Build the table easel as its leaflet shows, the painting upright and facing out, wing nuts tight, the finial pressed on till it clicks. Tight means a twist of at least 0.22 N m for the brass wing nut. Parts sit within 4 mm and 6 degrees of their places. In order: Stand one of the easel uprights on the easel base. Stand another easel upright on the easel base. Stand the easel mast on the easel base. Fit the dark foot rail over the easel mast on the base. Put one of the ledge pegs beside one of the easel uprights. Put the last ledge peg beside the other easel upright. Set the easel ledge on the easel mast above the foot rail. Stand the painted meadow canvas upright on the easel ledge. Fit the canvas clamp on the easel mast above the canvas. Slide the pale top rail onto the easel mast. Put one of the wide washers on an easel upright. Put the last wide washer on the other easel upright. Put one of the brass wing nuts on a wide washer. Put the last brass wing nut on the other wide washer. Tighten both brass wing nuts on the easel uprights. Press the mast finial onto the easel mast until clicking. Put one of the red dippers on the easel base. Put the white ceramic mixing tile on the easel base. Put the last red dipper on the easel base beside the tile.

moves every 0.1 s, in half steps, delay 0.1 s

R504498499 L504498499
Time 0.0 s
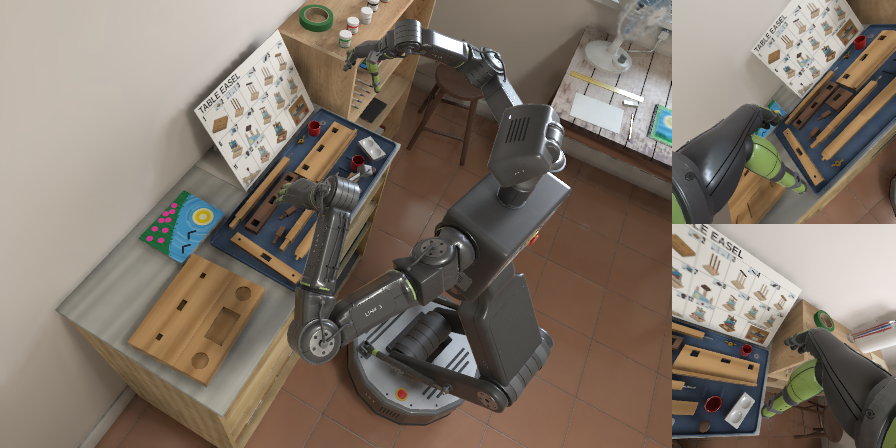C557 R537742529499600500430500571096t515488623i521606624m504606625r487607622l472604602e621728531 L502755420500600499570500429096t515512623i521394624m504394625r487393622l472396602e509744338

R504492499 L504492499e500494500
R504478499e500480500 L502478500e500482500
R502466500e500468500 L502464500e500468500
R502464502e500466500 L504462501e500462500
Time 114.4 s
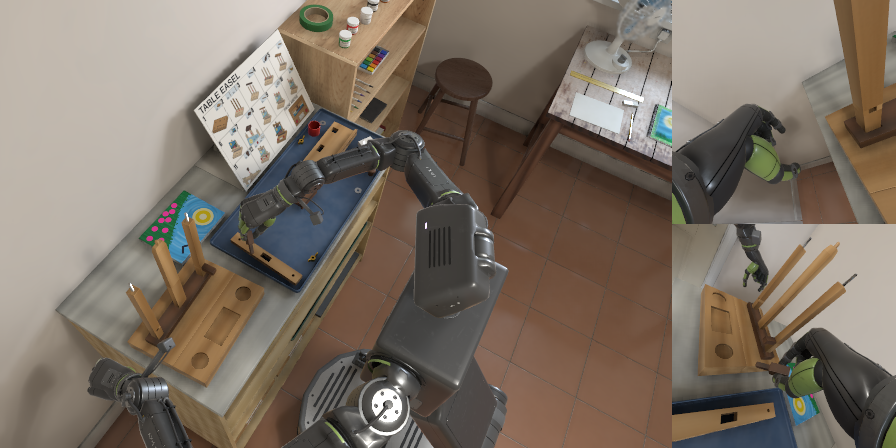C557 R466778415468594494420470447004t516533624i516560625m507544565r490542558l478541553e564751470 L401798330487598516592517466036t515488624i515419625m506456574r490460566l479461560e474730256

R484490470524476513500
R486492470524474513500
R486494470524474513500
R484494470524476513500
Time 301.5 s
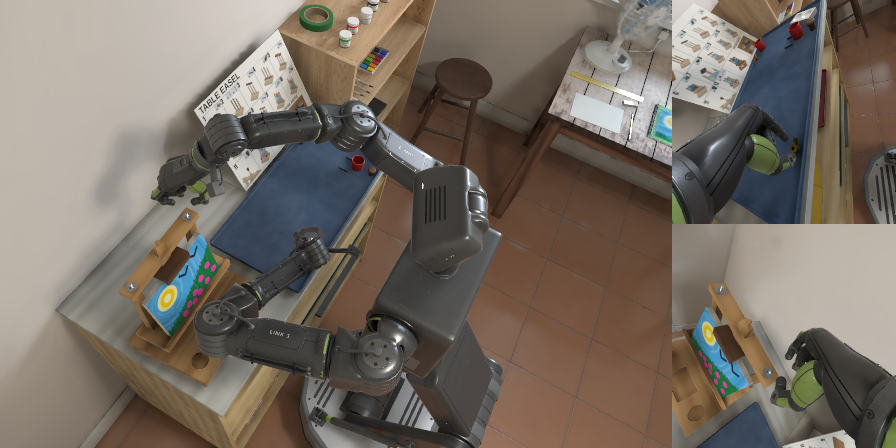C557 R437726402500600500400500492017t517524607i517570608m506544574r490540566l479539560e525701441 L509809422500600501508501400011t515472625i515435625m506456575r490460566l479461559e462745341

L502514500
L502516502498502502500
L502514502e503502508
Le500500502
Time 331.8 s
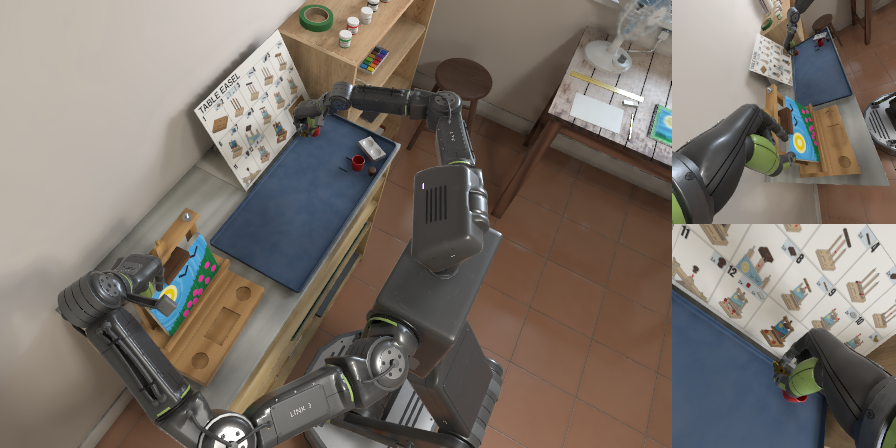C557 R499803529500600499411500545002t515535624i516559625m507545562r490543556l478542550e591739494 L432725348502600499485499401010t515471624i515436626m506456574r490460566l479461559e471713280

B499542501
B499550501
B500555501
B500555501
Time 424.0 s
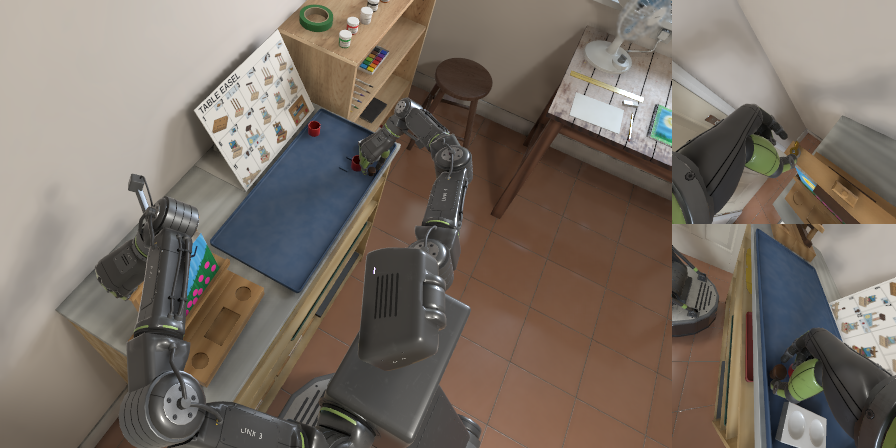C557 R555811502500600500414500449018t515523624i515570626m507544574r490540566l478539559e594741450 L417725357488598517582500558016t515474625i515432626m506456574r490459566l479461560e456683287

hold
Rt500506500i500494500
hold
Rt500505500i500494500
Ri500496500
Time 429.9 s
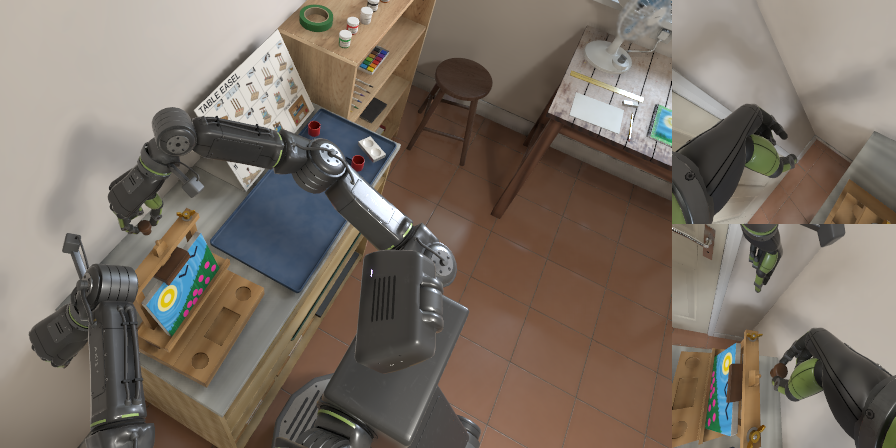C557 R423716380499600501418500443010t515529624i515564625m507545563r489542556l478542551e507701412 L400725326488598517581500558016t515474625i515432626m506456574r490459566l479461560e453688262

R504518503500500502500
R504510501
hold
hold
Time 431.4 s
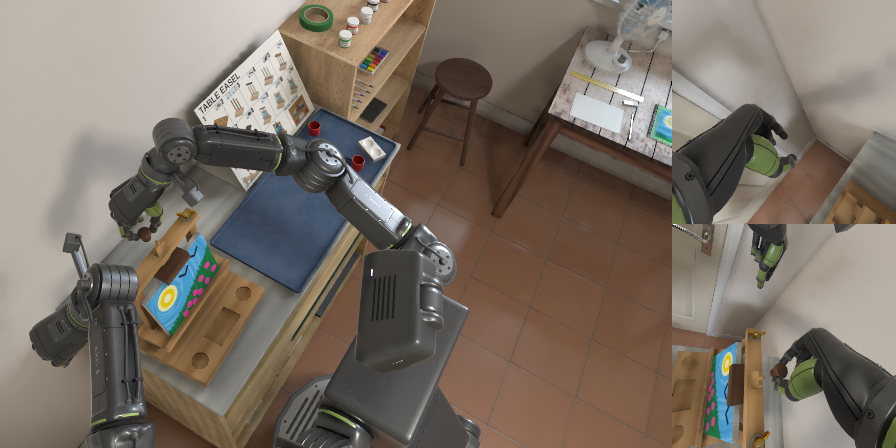C557 R423720380498600502418499443010t515529624i515564625m507545563r489542556l478542551e508702414 L400725326488598517581500558016t515474625i515432626m506456574r490459566l479461560e453689262

hold
hold
R516498498 L504498499
R527498494
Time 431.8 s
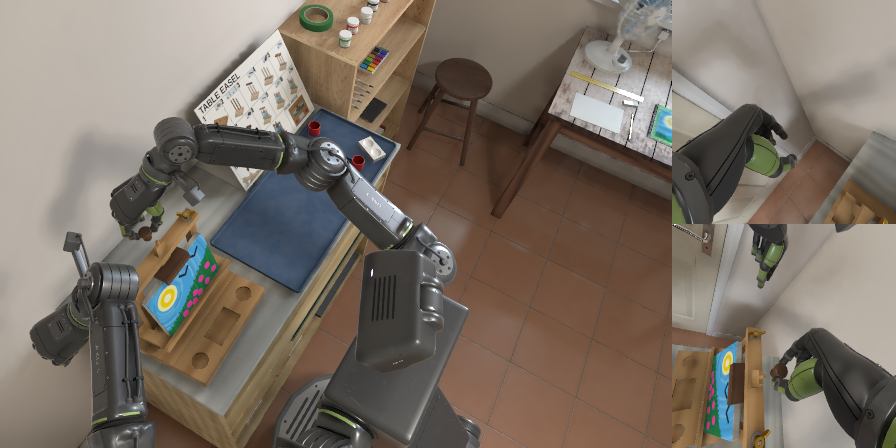C557 R424720380498600501418499443010t515529624i515564625m507545563r489542556l478542551e509702416 L400724326488598517582500558016t515474625i515432626m506456574r490459566l479461560e453689262

R528496496
R520496497
hold
hold
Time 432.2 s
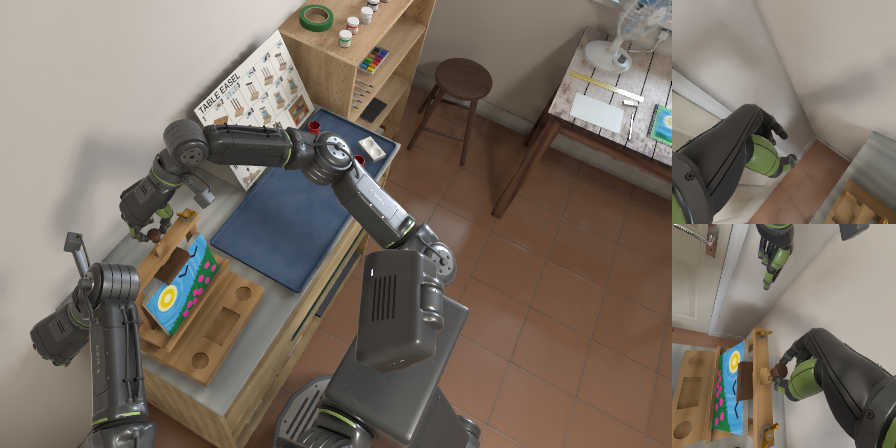C557 R427719379498600501418499443010t515529624i515564625m507545563r489542556l478542551e511702419 L400724326488598517582500558016t515474625i515432626m506456574r490459566l479461560e453689262

R504498499
hold
R504498501
hold
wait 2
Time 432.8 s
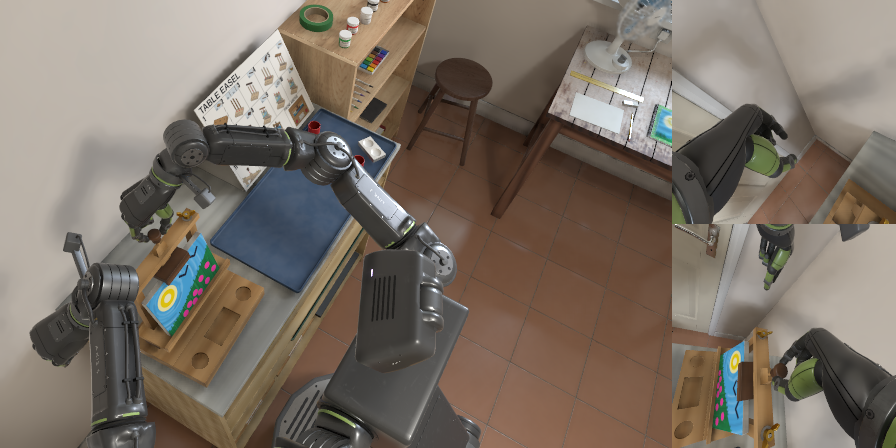C557 R427719379498600501418499443010t515529624i515564625m507545563r489542556l478542551e511702419 L400724326488598517582500558016t515474625i515432626m506456574r490459566l479461560e453689262

R502504500
R502510500
R504514501
R504514501
R504512501
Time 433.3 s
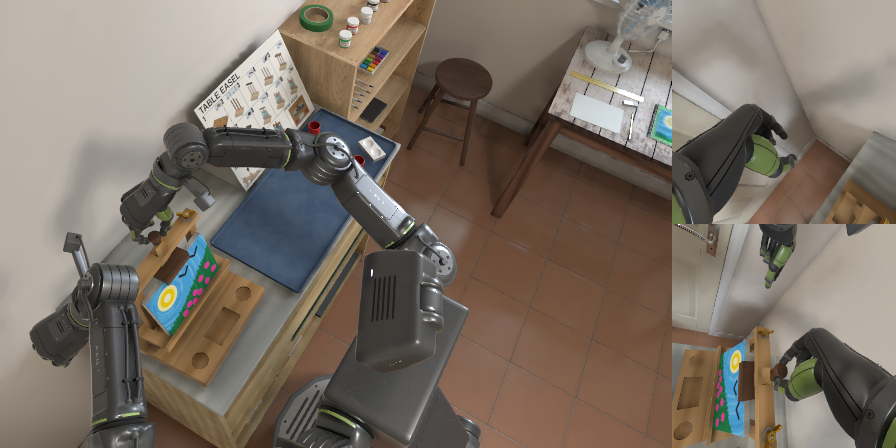C557 R427722379498600502418499443010t515529624i515564625m507545563r489542556l478542551e511704420 L400724326488598517582500558016t515474625i515432626m506456574r490459566l479461560e453689262

R504510501
hold
hold
hold
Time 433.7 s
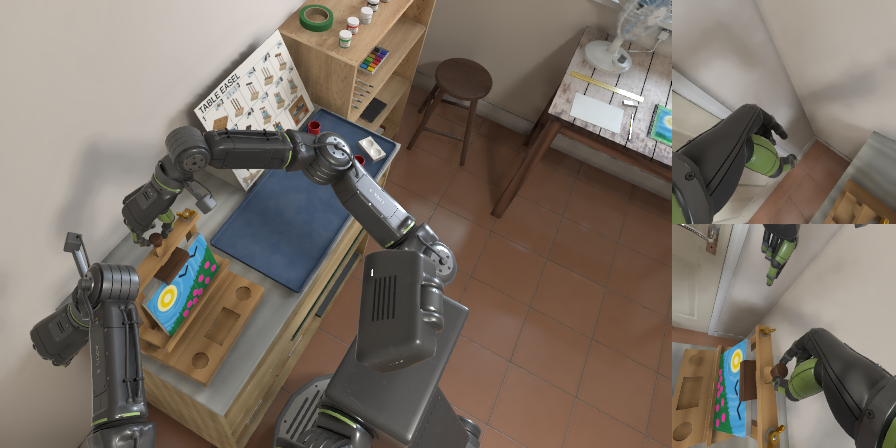C557 R427723379498600501418499443010t515529624i515564625m507545563r489542556l478542551e511704421 L400724326488598517582500558016t515474625i515432626m506456574r490459566l479461560e453689262

hold
Rt501511498i502488497 L502498502
Rt501504499i501495499
Rt500499500i500501500
Rt500497500i500503500
Rt500496500i500505500
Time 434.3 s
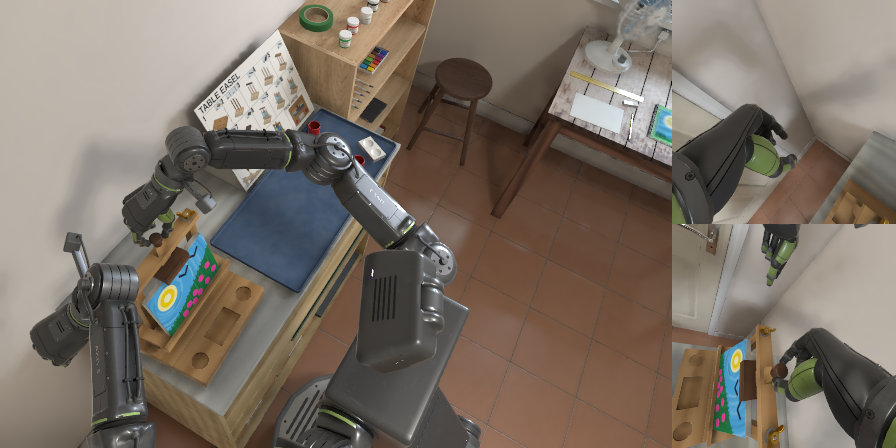C557 R427724379498600502418499443014t515527624i515566626m507545563r489542556l478542551e511705421 L400724326488598517582500558016t515474625i515432626m506456574r490459566l479461560e453689262

Rt500493500i500508500m500499504r500499504l500500502
Rt500496500i500505500m499500506l501498505
Rm499500506r501497504l501496504
Rm500500506r500499505l501498504
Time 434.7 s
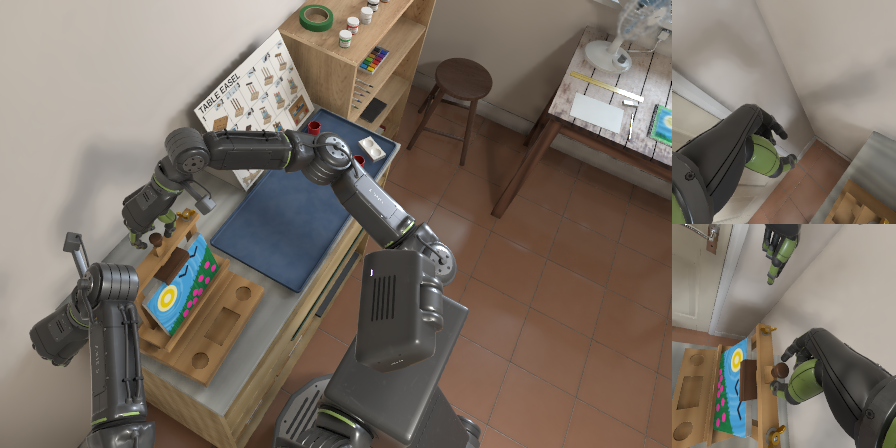C557 R427724379498600502418499443022t515521624i515572626m506544569r490541560l478540555e511705421 L400724326488598517582500558016t515474625i515432626m506456574r490459566l479461560e453689262

R504486501m500499504r500500504l500500503
R504474501m500499504r500501503l500501503
R506470501m500500502r500500502l500500502
R511474505r500500502
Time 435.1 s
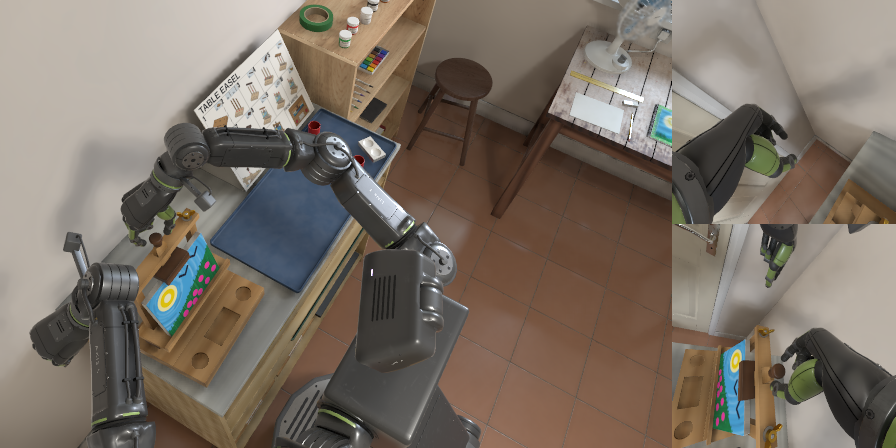C557 R428720380498600501418499443021t515521624i515572626m506543574r490541565l478540559e511703419 L400724326488598517582500558016t515474625i515432626m506456574r490459566l479461560e453689262

R518482512
R524490517
R526494517
R520498512
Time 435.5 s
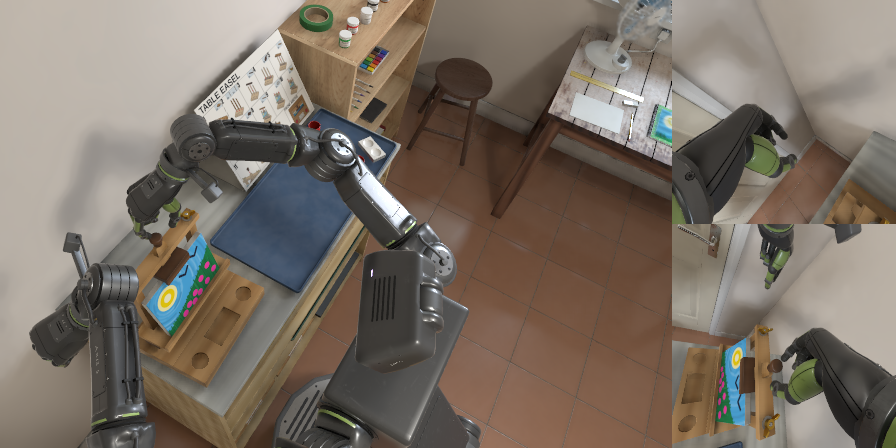C557 R431718382498600501418499443021t515521624i515572626m506544574r490541566l478539559e514702422 L400724326488598517582500558016t515474625i515432626m506456574r490459566l479461560e453689262

R511498507
hold
R504498499
hold
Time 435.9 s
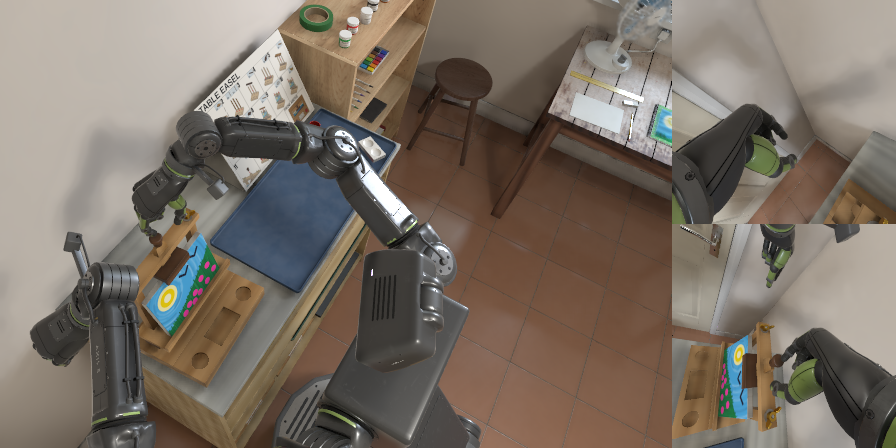C557 R432718383498600501418499443021t515521624i515572626m506544574r490541566l478539559e515702423 L400724326488598517582500558016t515474625i515432626m506456574r490459566l479461560e453689262

hold
hold
R502506500
R502516500
R504522499e503504508
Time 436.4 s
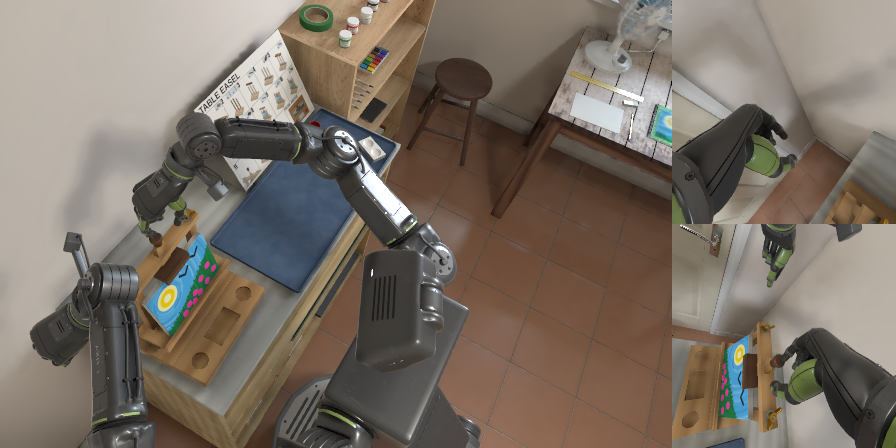C557 R432719383498600501418499443021t515521624i515572626m506544574r490541566l478539559e515703424 L400724326488598517582500558016t515474625i515432626m506456574r490459566l479461560e453689262

R504522501e503504508
R504530501502500498500
R503540504
R501548504
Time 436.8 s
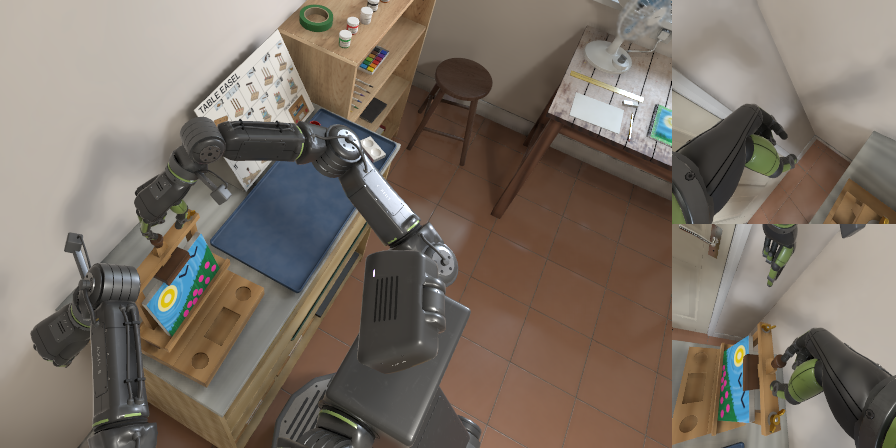C557 R433720382495600500417496444021t515521624i515572625m506544574r490541566l478539559e516704426 L400724326488598517581500558016t515474625i515432626m506456574r490459566l479461560e453689262

R501556504
R501556506
R498500502500500498500t500499500i501503502
R496500503i501503502
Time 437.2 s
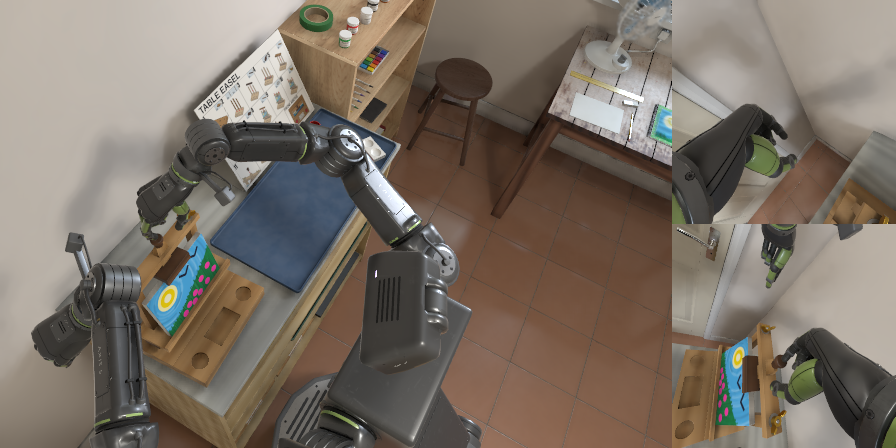C557 R433720382492600498417493444022t515521624i515573625m506544574r490541566l478539559e517705427 L401724326488598517582500558016t515474625i515432626m506456574r490459566l479461560e453689262

hold
Ri499500500
Ri499500500
R506500499
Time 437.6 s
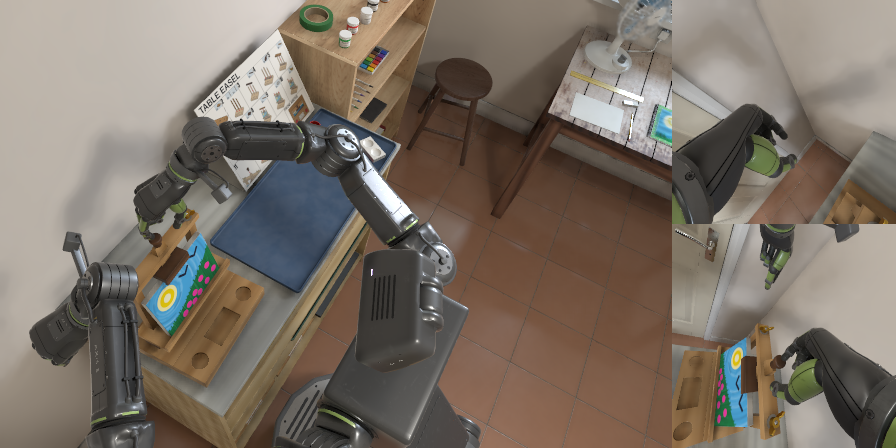C557 R432720382493600498417493444023t515521624i514574626m506544574r490541566l478539559e516705427 L400724326488598517582500558016t515474625i515432626m506456574r490459566l479461560e453689262

Ri501499500
hold
R504492499504500497500
R504480499505500495500
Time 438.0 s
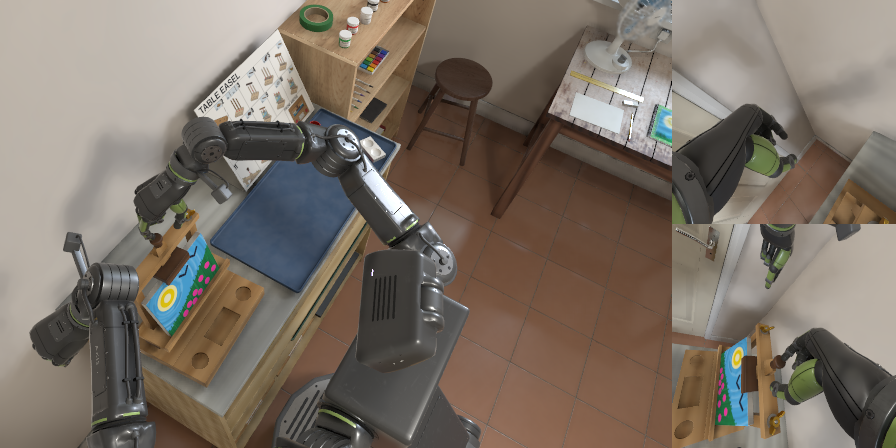C557 R432720383494600499417495444023t515521624i515574626m506544574r490541566l478539559e516704426 L400724327488598517581500558016t515474625i515432626m506456574r490459566l479461560e453689262

R506472499503498494500 L504498499
R506472499503498496500
R504478501504500497500
R504484501502500498500
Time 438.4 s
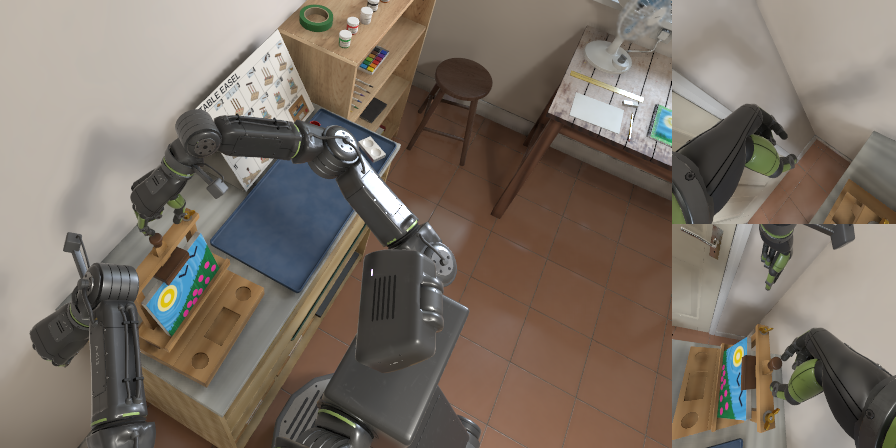C557 R432715383498600502418500443023t515521624i515573626m506544574r490541566l478539559e514701422 L400724326488598517582500558016t515474625i515432626m506456574r490459566l479461560e453689262

R504490501
R504496501
hold
hold
R521508521t500496500i499504500
